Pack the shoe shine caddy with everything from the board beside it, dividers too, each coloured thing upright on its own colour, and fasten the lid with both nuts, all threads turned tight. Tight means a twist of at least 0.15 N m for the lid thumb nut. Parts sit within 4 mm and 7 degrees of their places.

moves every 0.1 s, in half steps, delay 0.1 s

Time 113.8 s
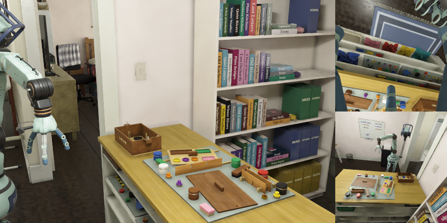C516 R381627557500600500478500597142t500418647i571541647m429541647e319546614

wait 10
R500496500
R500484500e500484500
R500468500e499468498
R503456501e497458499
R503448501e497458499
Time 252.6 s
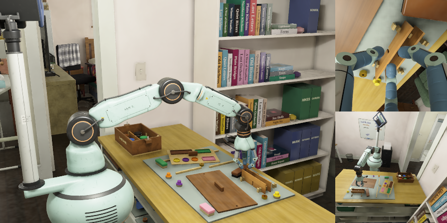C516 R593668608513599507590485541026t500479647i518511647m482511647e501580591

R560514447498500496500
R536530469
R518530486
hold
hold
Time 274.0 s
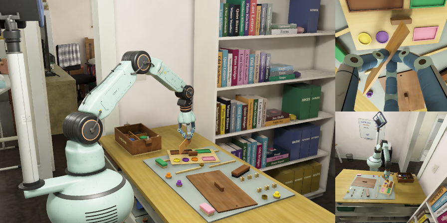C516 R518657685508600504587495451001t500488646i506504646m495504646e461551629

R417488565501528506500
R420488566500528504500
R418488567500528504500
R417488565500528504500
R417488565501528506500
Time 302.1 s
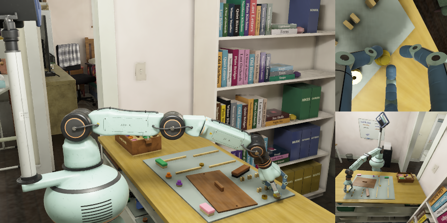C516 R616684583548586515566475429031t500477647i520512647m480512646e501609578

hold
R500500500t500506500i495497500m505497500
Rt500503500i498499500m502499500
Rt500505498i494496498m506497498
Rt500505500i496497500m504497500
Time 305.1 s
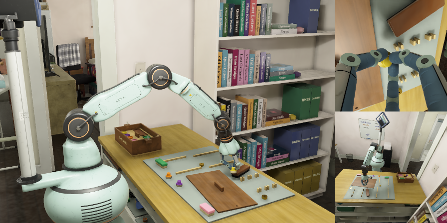C516 R571672625527595514595476481008t500485646i505503642m489511646e486561605

R421486574491470510500t500507497i499500499m506491496
R421488574493470510500t500508496i498499498m507491495
R421488574495470509500
R420488577495470509500
R422486576495470509500
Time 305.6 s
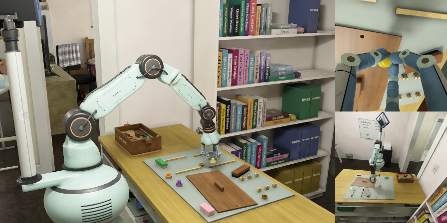C516 R549669645516598514598483510008t500485646i505503642m489511646e476553616

R421488574496468511500
R421488574498468510500
R423488573498470510500
R422488576498470510500t500509496m507490495
R420488577500470509500
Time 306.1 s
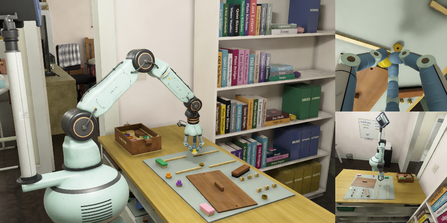C516 R527666666504599513592491539008t500485646i505503642m489511646e466549626

R421488574500470509500
R421488574500468511500
R421488574502468510500
R423488573504470509500
R424488575504470509500
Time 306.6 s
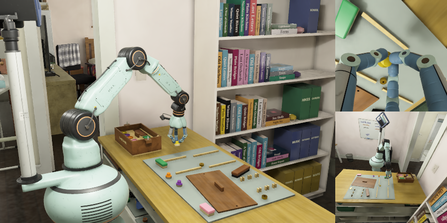C516 R503662688491599514576498565008t500485646i505503641m489511646e457548635

R422488576504470509500
R420488575504470509500
R422488576504470509500
R420488577505470511500
R421488574507470510500i498499500m506489495
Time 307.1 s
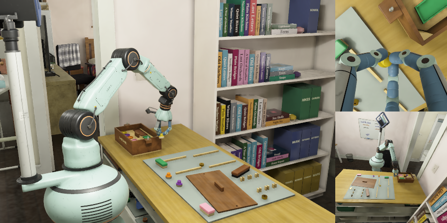C516 R484659707480597513556501583008t500485646i505503641m489511646e449551644

R423488573509470509500
R421488574509470509500
R420490577509470509500
R422490576510470509500
R421490574510472509500
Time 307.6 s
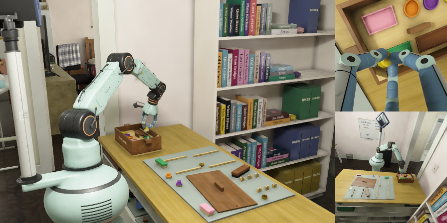C516 R462656728469594512530498595008t500485646i505502642m488510646e442558653

R421488574511472510500
R422488576511472510500
R422490576513472510500
R422494576513472510500
R428506569513474510500
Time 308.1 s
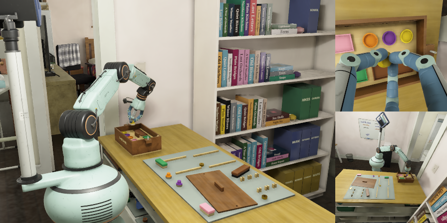C516 R438653750457590512502488599008t500485646i505502642m488510646e435572664

R438524558512478508500
R456542544509486505500
R475556527506492504500
R488562512503496503500
R495554504
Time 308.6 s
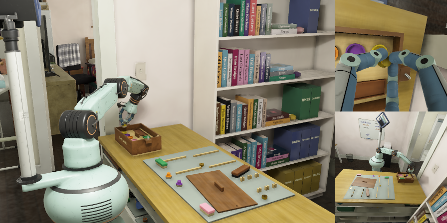C516 R429666758453587512492483598008t500485646i505502642m488510646e433592670

R501532502
R500510500
hold
hold
hold
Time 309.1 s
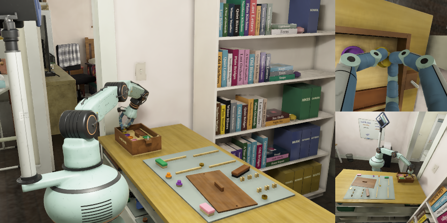C516 R429668758453587512493483598008t500485646i505502642m488510646e433594670

R500502500
R500504500t500510495i499498498
R500508500
R500510500
R500510500
R500510500
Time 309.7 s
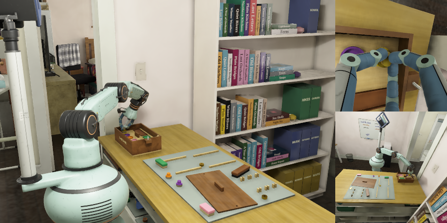C516 R429670758453587512493482598008t500485646i505502641m488510646e433595671

hold
Ri499500500
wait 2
Rt500505498m503494498
Rt500499500i500499500m501500500
Rt500498500i502501500m498501500
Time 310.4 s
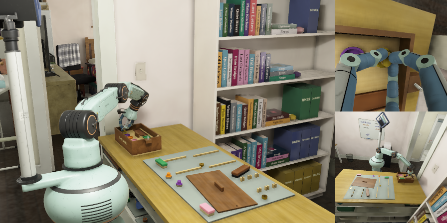C516 R429671758453587512493482598008t500485646i505502641m488511646e433596671

Rt500496500i504502500m496502500
Rt500496500i504503500
hold
Rt500499500m497501500
hold
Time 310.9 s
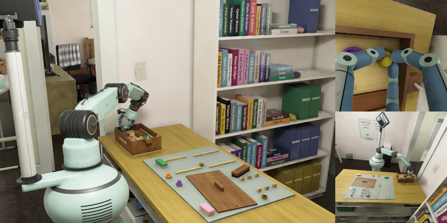C516 R429671758453587512493482598018t500480646i509504641m484513646e433596671

Rt500499500i505503503m498499501
Ri507505504m498498501
Ri508505504
hold
Ri504502501m499499500
R501484497
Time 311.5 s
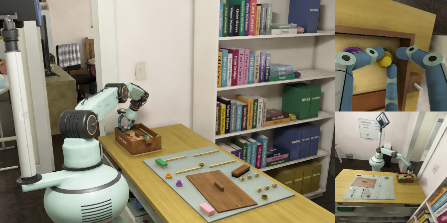C516 R429671758453587512493482598025t500479646i517509646m482512647e433596671

R503456492i501501501
R516442471498502496500t500502499i498499499m503498498
R532454440497502493500t500506498i493496498m508496497
R544472417496502491500t500501499i498499499m502499499
R550488406495502489500t500504499i495497498m505497498
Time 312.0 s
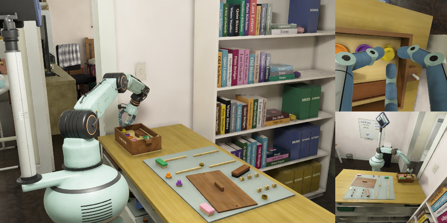C516 R435661747457589512494484598017t500483645i514508645m486508645e434573664

R552496400495504489500t500497502i503502502m496502502
R551500403493504490500
R554500404493502490500m496502502
R553502402492502488500
R553502402494504487500
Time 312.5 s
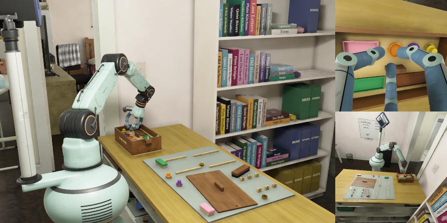C516 R448660723465593510495488599023t500480647i517510647m483510646e436553652

R553500402495504489500
R553500402495504489500
R553502402493502490500
R553502402492502488500
R552500405494504487500
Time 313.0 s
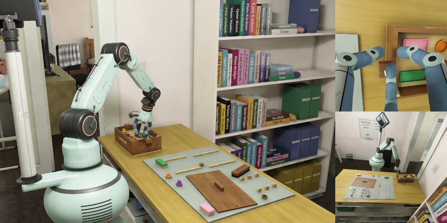C516 R463661696475596507498492600024t500480647i517510647m483510646e440541640

R552500405495504489500
R552500405495504489500
R553502407495504489500
R554502404495504489500
R552500405495504489500
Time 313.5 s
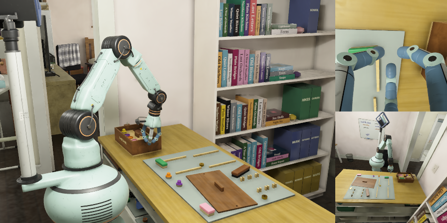C516 R477661670485599505501495600024t500480647i517510647m483510646e443534628

R552500405495504489500
R552502405495504489500
R554504404494504487500
R552510409497504488500
R545524419498504490500
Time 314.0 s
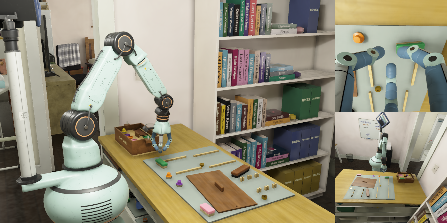C516 R492662644495600502505498600024t500480647i517510647m483510646e448531617

R534542439497502493500
R522558462496502495500
R511562480
R505558491498500496500
R503542497
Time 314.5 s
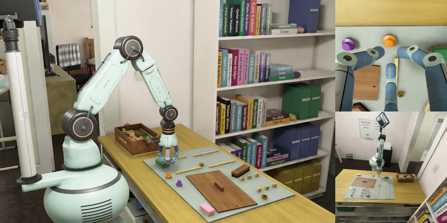C516 R499676631500600500507500600024t500480647i517510647m483510646e459538618

R500520500
hold
hold
R500500500
R500508500
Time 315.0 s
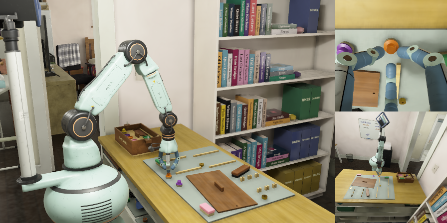C516 R499679631501600500507500600024t500480647i517510647m483510646e460539619

R500522500
R500530500
R500530500
R500520500
R500510500
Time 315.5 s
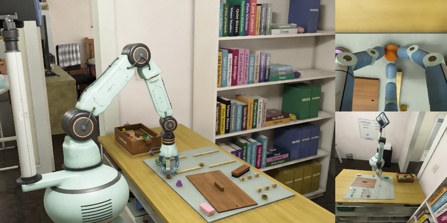C516 R499685631501600500507500600024t500480647i517510647m483510646e464544621

hold
hold
Rt500506500i495497500m504498500
hold
Rt500506500m504498500
Rt500506499i495497499m504498500
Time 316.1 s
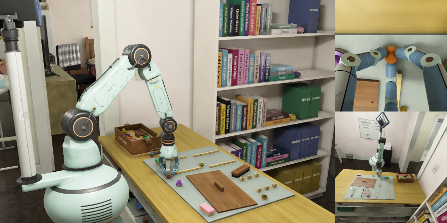C516 R499686631501600500507500600016t500485647i514508647m486508647e464544621

Rt500502499i498499499m501500500
Rt500505497i493496496m506497497
Rt500508496i488493493m510494494
Rt500510495i486491492m513492493
Rt500508496i488493493m511494494
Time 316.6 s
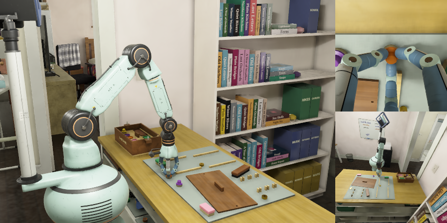C516 R499686631501600500507500600014t500486646i514508647m487508646e464544621

Rt500507497i489493494m508495496
Ri489494494m507496496
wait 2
R492478512
R483458531500498500500
R469458558501494502500
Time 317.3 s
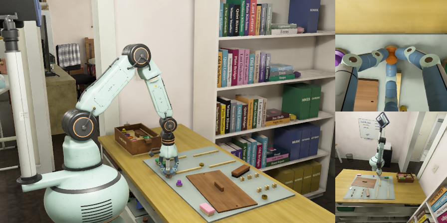C516 R497681634501600501506499600014t500487646i513508647m487508646e460541621

R458470578501490502500
R452474589503490501500
R449474593503490501500
R449474593503490501500t500508496i488492493m509495496
R450476590503490501500t500509496i486491492m510494495
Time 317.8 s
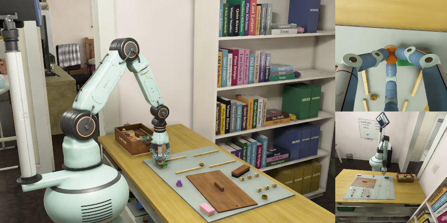C516 R485674655500600501498499600014t500487646i513508647m487508646e447537630

R453476591503492501500t500509495m511494494
R451474592503492501500
R449474593503490501500
R449474593503490501500t500508496i487491492m510494495
R451476592503490501500t500509496i486491492m511494495
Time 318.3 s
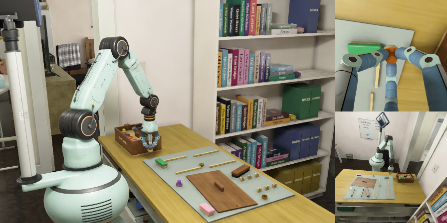C516 R472667680500600503489497599014t500487646i514508647m487508646e436537637

R451476592503490501500
R451476592503490501500t500508496i487492492m509495495
R450476590503490501500t500507497i489493494m507496497
R450474590504490500500
R451474592504490500500
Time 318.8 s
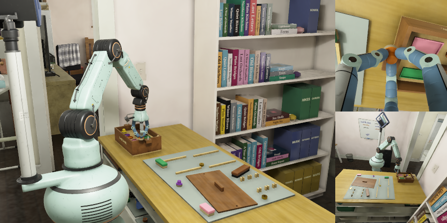C516 R458660705499600504480496598014t500486646i514508647m487508646e428541645

R451476592503492501500
R453480591503492501500
R455492586503492501500t500508496i487492492m509495495
R459512575502492499500t500507497i488493493m507495496
R470536555502494499500i489493494m507496497
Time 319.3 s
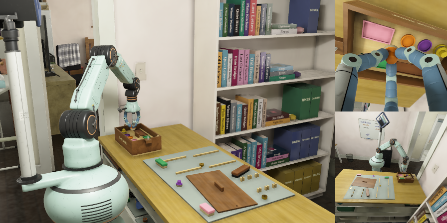C516 R444656731499600506471494596014t500486646i514508647m487508646e423552655

R483554531503496501500
R493558514
R498552505
R500530500
hold
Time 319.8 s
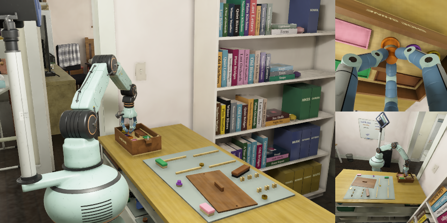C516 R442669736499600507470493595014t500487646i514508647m487508646e423560661

hold
hold
R500500500
R500504500
R500506500
